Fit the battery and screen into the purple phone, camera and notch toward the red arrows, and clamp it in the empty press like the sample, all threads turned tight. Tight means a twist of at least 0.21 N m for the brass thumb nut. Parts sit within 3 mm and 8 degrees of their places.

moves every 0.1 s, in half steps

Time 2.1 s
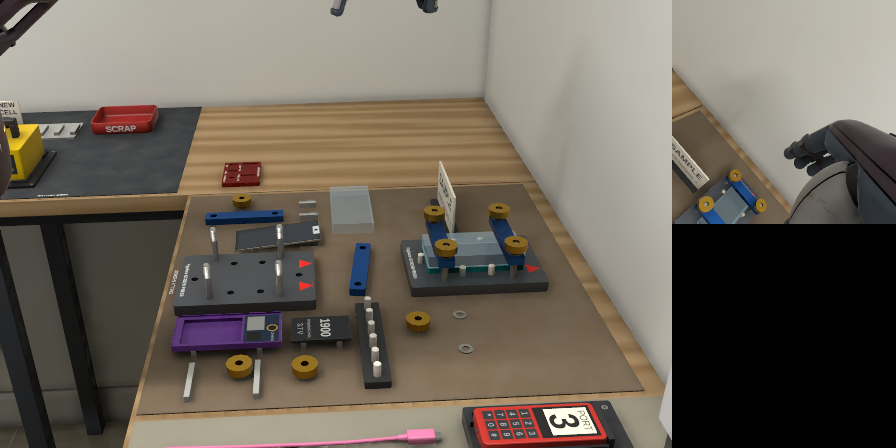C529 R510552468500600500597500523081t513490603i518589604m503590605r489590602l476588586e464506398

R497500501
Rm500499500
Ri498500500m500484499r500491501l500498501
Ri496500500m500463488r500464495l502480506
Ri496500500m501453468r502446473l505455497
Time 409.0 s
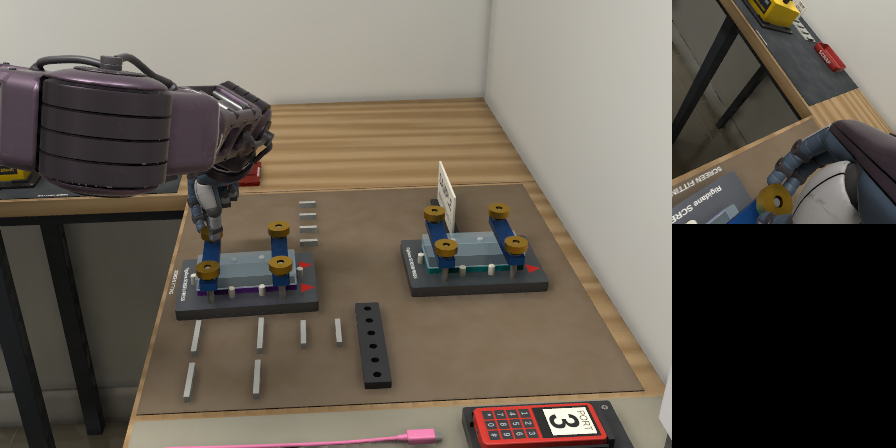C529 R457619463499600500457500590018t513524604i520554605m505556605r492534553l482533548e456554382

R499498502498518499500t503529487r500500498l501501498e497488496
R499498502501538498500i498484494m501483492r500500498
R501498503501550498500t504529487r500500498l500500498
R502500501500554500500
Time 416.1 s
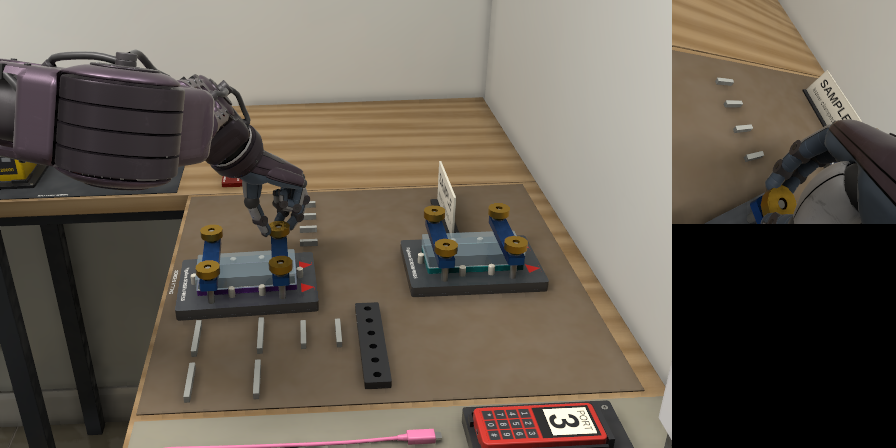C529 R477619466500600501580500560017t509525604i521550604m506558606r492534548l482535543e457555386

Ri497491496m499480491r500501499
hold
Rt509524491i498493497m498485494
Rt503508498i500497499m498495498
Rt500499500i500501500m499501500r500499501
Rt500497500i500503500m500503500
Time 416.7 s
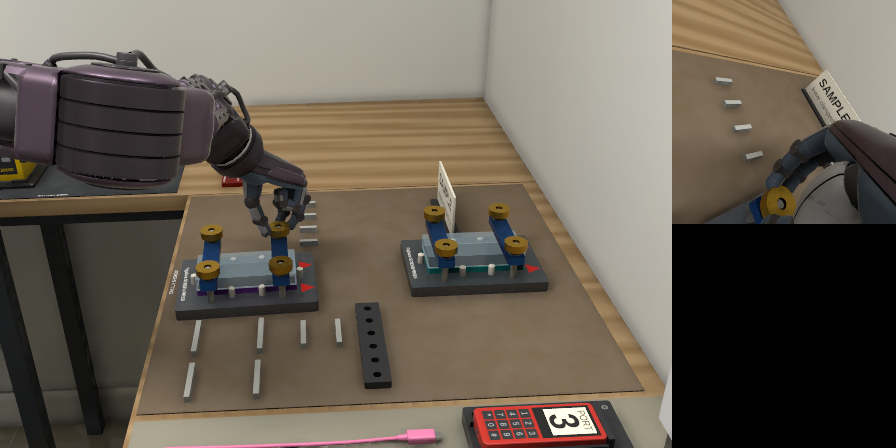C529 R477619465500600500580500560020t509523604i521551604m506558606r492535548l482535543e458555386

Rt500496500i500505500m500505500
Rt502491500i500510501m499509500r500500502l500500501
Rt503492500i500511500m499504499r500501504l500498505
Rt503495500i499508500r500500504
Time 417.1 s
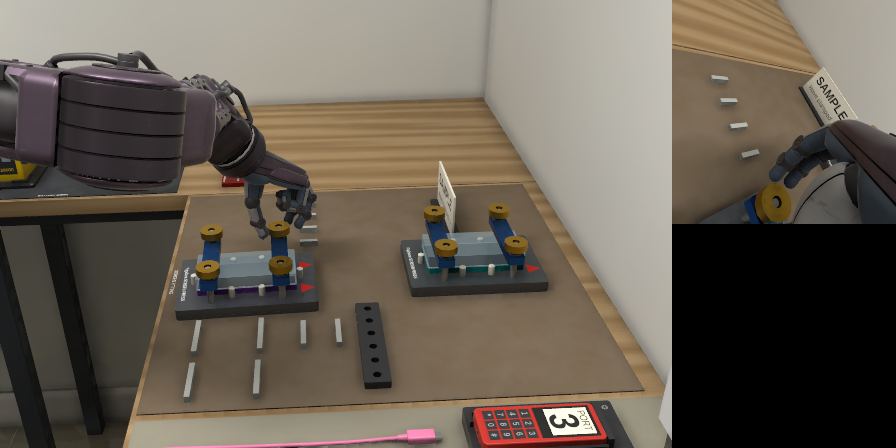C529 R478619465500600500580500559036t511515604i521562605m505566606r492534550l482534545e458554386

Rt501499500i499503500l500499502
Rm500499500r499500502l500500501
Ri499499500r500499503l501500502
Rt500501500i500499500r500500502
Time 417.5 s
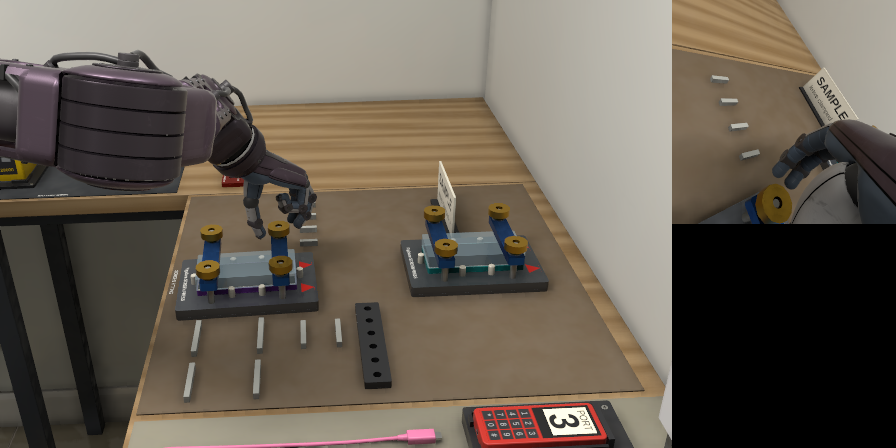C529 R478619465500600500580500559038t512514604i520565605m505564605r492534554l482533549e458554386

Rr500500502
Rl500500501
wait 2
R498500499499470502500t501503500i500499500m500499500
R496500498499440502500t501510499i499496500m500496499r500500498l500500499
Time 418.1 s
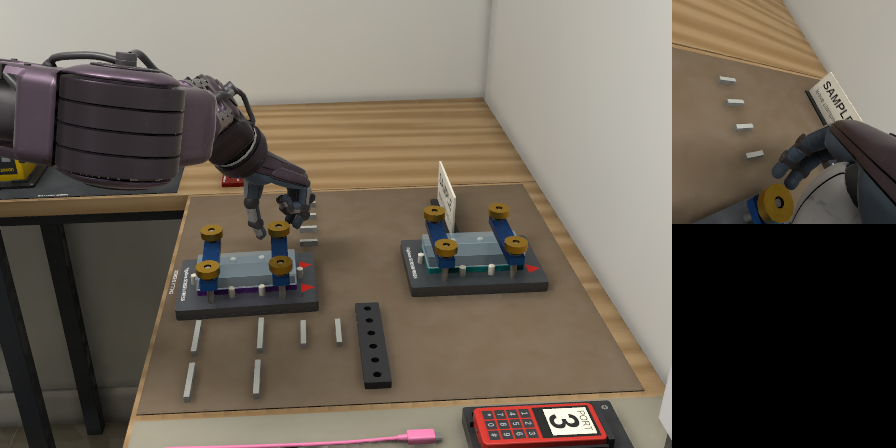C529 R478619465499600500573501568035t513516604i520564605m505564605r492534556l482533550e457554386

R496500498500420500500t501504500i499498500m500498500r500500499l501500500
R496498498500418500500t500498500i500500501m500500501r500499500l501500500
R500498500500420500500r500500501l500500501e500464504
R502498501501424498500i500501500m500501500e503488508
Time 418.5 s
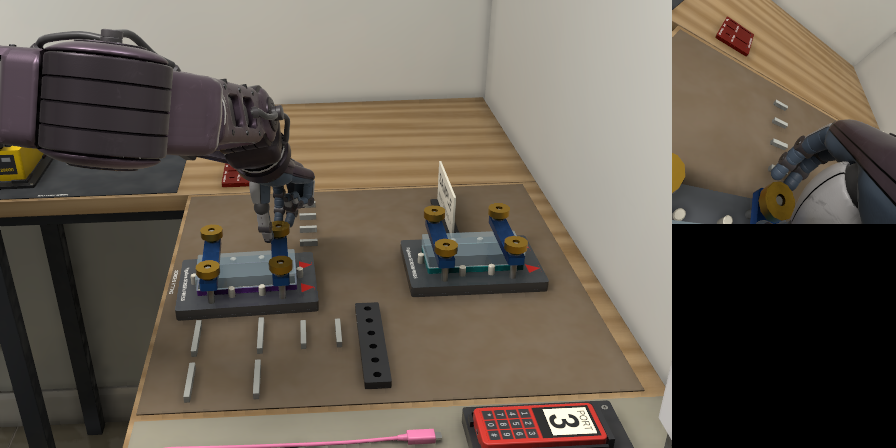C529 R478619464499600499529501596034t513517604i520563606m505563606r492534555l482533550e456549383

R501498503501448498500
R497498501502472501500
R496498500500492500500
Rt500503500i500497500m500497500
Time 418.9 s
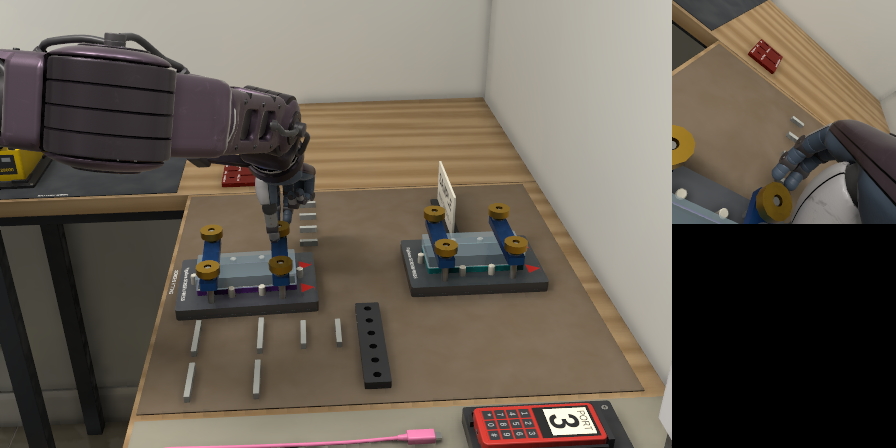C529 R478619464500600500512500599034t513516604i520563605m505563605r492534555l482533550e456550384

Rt500504500i500495500m500495500
hold
Rt500504500i500495500m500495500
Ri500495500m500495500
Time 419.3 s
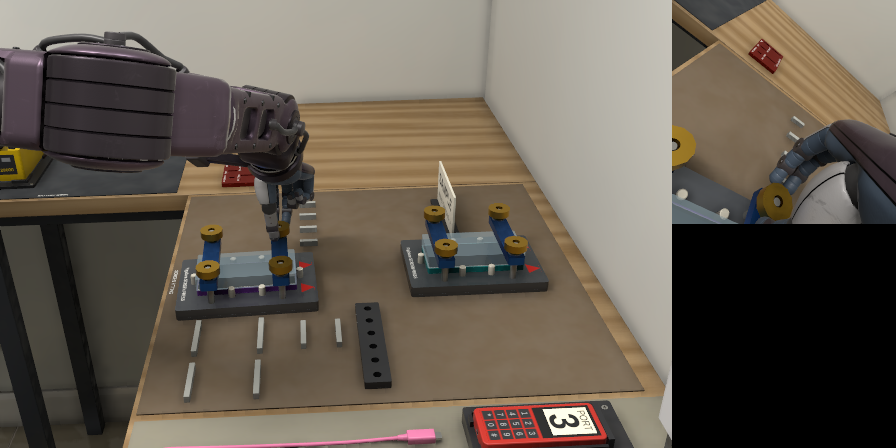C529 R478619465500600499512501599026t513520604i520558605m505559605r492534555l482533550e456550384

Rt500503500i500495500m500501500
Rt500503501i500501500m500501500
Rt500508499i500495499m500494498l500500499
Rt502518494i499490496m500489496r500500497l500500498
Ri499488496m500489496l501500498
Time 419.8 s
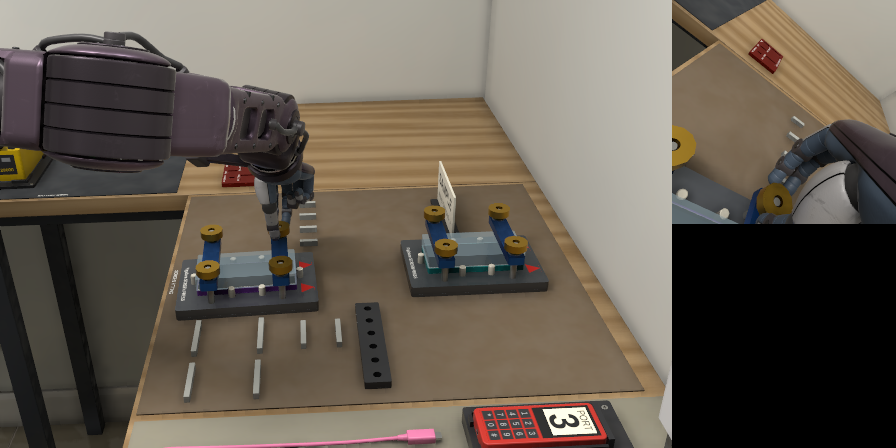C529 R478619465500600499512501599020t513523604i520556605m505557605r492534554l482533549e456550384

R497500501500502500500t502519493i498488496m500488496l501500498
R497498501500516500500r500500498l501500498
R497498501500534500500m500489496r500500498
R497500501500548500500r500500498l500500498
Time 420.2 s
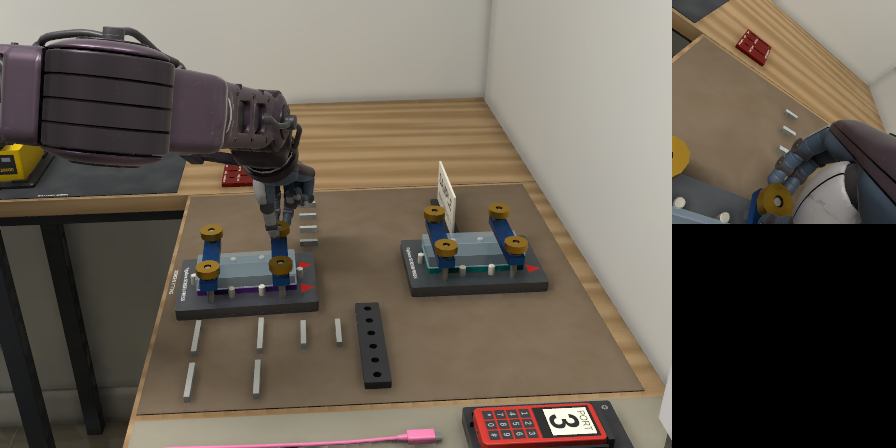C529 R478619465500600499525501597020t511523604i520555605m506557605r492534551l483533547e456549384

R497500501500552500500t504521492i498488496m499488495r500500498l500500498
R497500501500554500500t506523491i498487496m499487495r500500498
R499498502500554500500t509526490i497487496m499486494r500500498l500501498
R501498503500554500500t511528488i497486495m499484493r500501498
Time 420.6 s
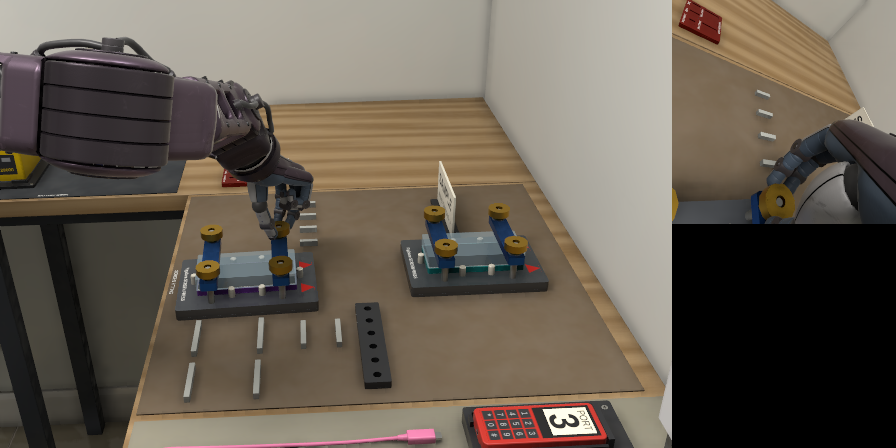C529 R477619465499600500556501583018t508524603i520553605m506557605r492534549l482534545e456551383

R502498501501554498500t513528488
R504498500501554498500t508527488m499483493l500501499
R505498498500554500500i498489496r499501499
R505498498498540499500
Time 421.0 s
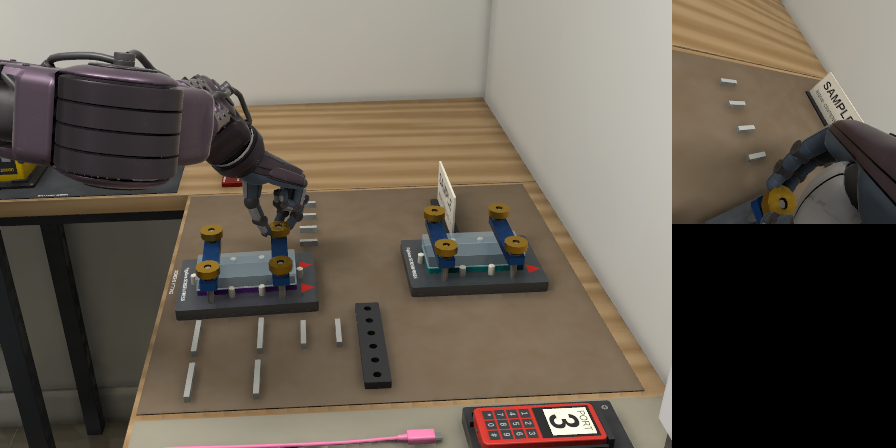C529 R477619466499600500580500560017t509525603i520550604m507558606r492535548l482535543e457554386

R506498496498522499500
Rt511528488i498492497m498481492r500501499
hold
Rt512528487m497481491l500500499
Rt508518494i498495498m498488495
Rt501503500i500499500m499498500l500500501
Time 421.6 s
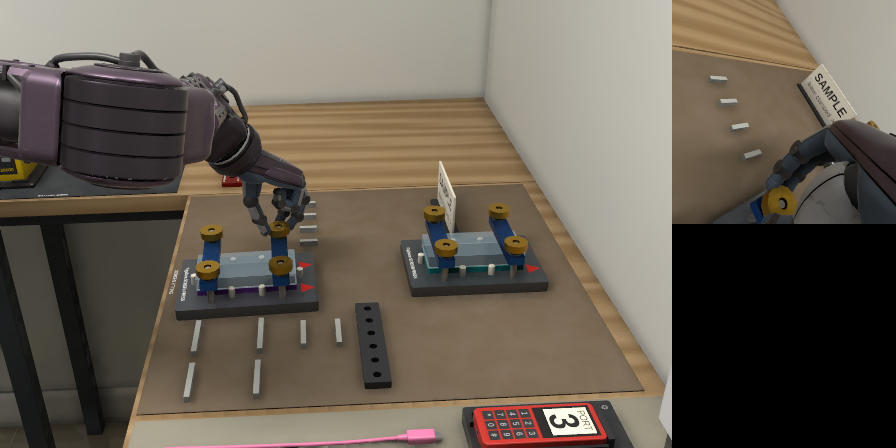C529 R477619466500600500583500556017t509524604i521550604m507558606r491536547l482535543e458555387

Rt499498500i500502500m501501500l500500501
Rt500497500i500503500m500504500
Rt500493499i500508500m500507499r500500501l500500501
Rt502491500i500511500m499508499r500499504l500500502
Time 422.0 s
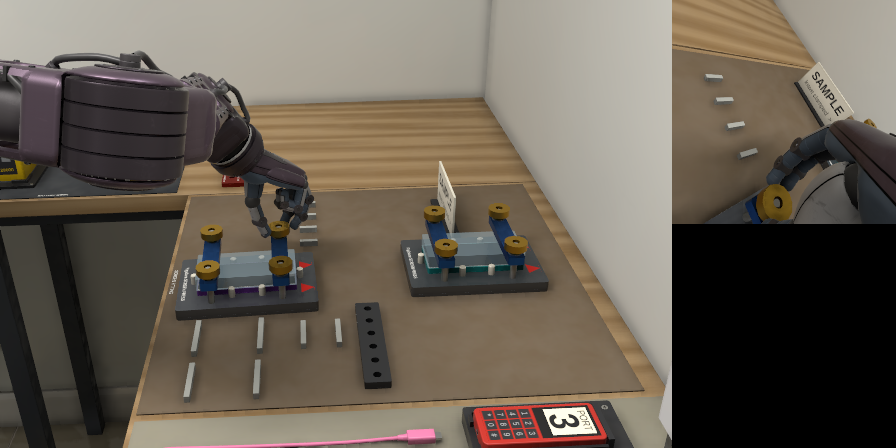C529 R478619465500600500583500555024t509521604i522555605m508561606r491536547l481535543e458555387

Rt503493500i499511500m498503499r500497504l501498504
Rt503497501i498505501r500498505l501499503
Rm499498500r500500503
Rr500500503l500500501
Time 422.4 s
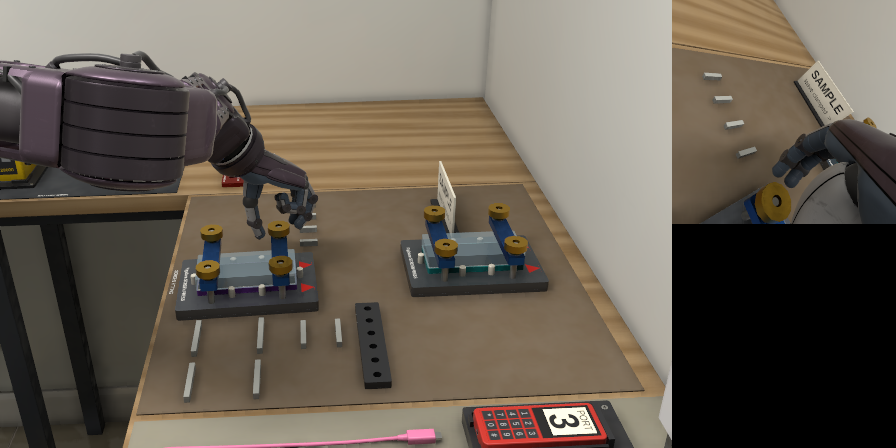C529 R478619465500600500584500555039t512514604i520565606m506565605r492534553l482534547e458555387

Rt501501500i500499500l500500501
Rr500500502l500500501
Rl500500501
R497500501500498500500t500501500i500499500m500499500r500500501l501499502
R497500501500474500500t500505500i500497500m500498500
R497500501500442500500t500501500i500499500m500499500
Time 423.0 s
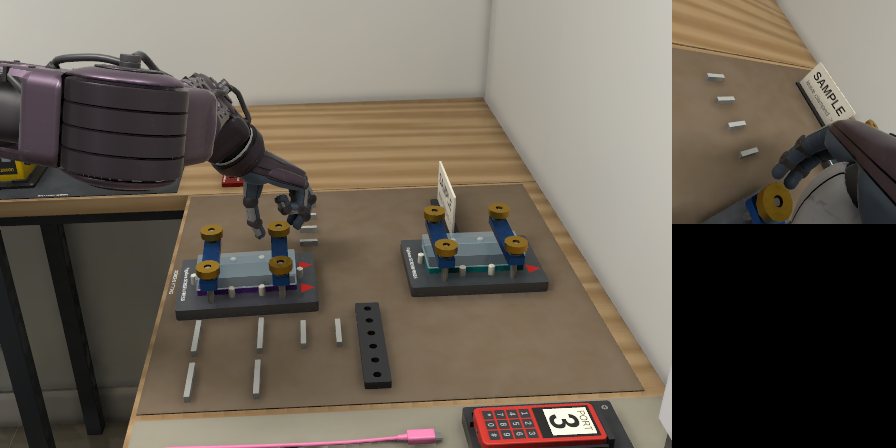C529 R478619465499600500581501559035t513515604i520563606m506564605r492534555l482533550e458555386

R498500499500420500500
R496498498500412500500
R497498501500416500500e498458499
R499498502501422498500
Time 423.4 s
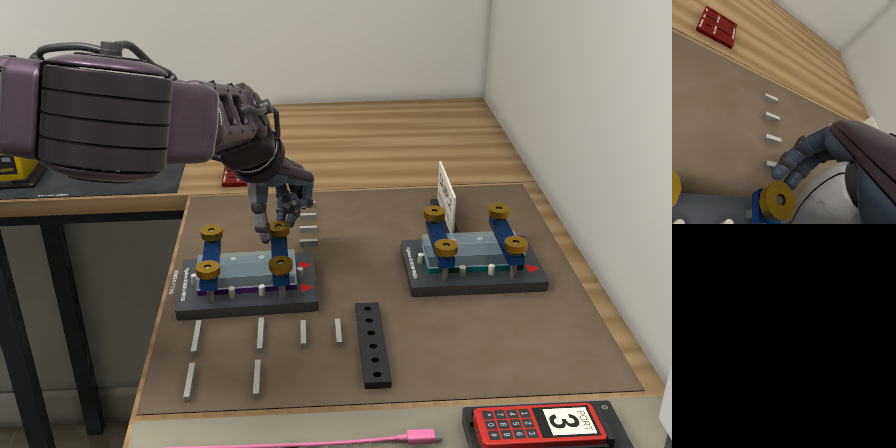C529 R477619464499600499539501592035t512516604i520563606m506563605r492534555l482533550e456550383

R501498503501438498500e502498505
R497498501502464501500
hold
hold
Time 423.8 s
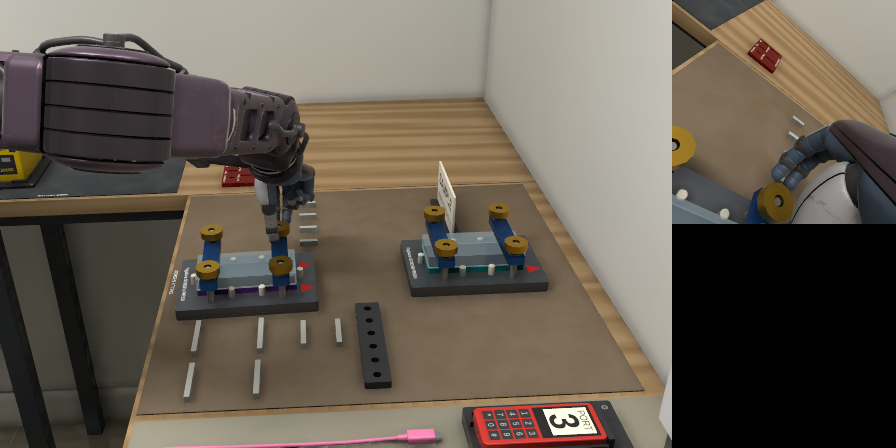C529 R478619464499600500512500599035t512516604i520563606m506563605r492534555l482533550e456550384

Rt500504500i500494500m500495500
hold
Rt500504500i500494500
Rt500504500i500494500m500495500
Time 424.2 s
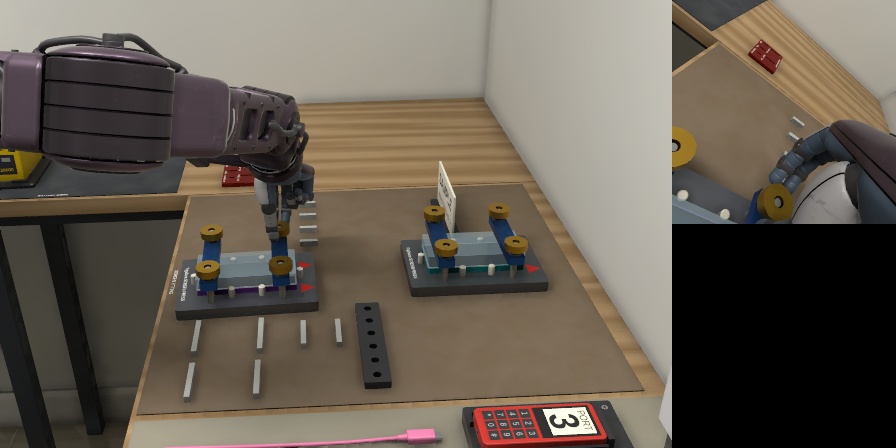C529 R478619465499600500512500599027t513519604i520558606m506559605r492534555l482533550e456550384

Rt500504500i500494500m499500500
Rt500504500i500499499m500501500
Ri500496499m500497499
Rt501515496i499490497m500491497r500500498l500501499
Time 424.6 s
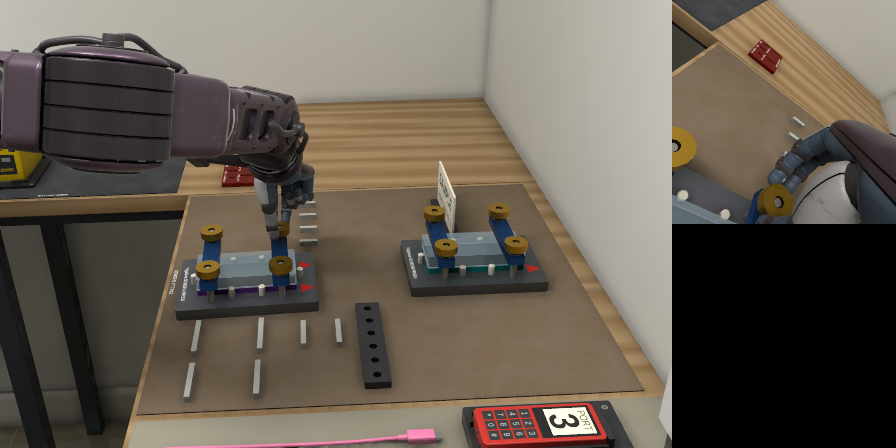C529 R478619465499600500512500599023t512522605i521556606m505559605r492534555l482533550e456550384

Rt502522492i498485495m499487495l500500498
Rt503523491i497485495m499487495r500500497
R499498502501508498500l501500498
R499498502498526499500t503520493i497488496m500489496r500500498l501500498
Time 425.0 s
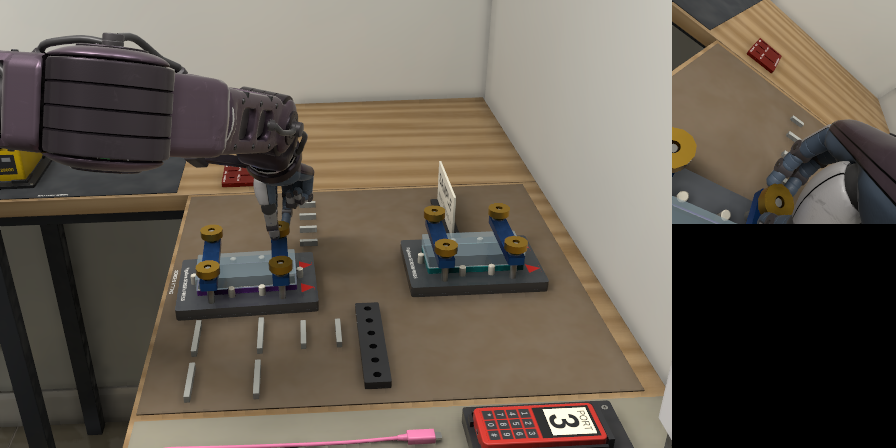C529 R478619465500600500515500599019t512524604i520554605m504557605r492534552l482533547e456550384

R499498502498544499500t503521492i498487496r500500498
R499500502500552500500t505525490i497485495m500487495r500500498l500500498
R502500501501554498500t507528488i497484494m500485494r500500498
R502498501500554500500t509529487r500500498l500500498
